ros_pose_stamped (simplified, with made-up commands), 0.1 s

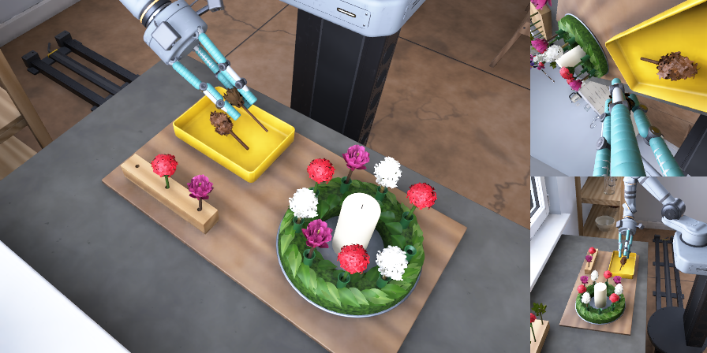R 419 51 111, 0 85 -52, 22 -51 -83, 32. Camera 868 420 681, -48 -34 -81, -59 81 1
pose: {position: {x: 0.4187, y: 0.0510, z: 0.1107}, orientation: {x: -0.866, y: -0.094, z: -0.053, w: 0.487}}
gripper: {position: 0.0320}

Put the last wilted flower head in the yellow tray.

pose: {position: {x: 0.4175, y: 0.0502, z: 0.0907}, orientation: {x: -0.863, y: -0.079, z: -0.055, w: 0.496}}
gripper: {position: 0.0288}
